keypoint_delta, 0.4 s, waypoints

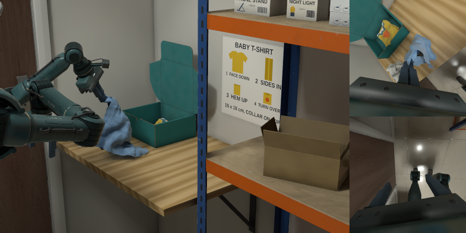R -447 642 1619, -11 99 8, 79 13 -60, 90. L -267 531 1831, 38 86 33, -31 45 -84, 2. Base. Camera 754, 0 31 95, 100 1 0

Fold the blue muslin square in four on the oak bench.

R500500500 L511449478523484520522483508 B500500500
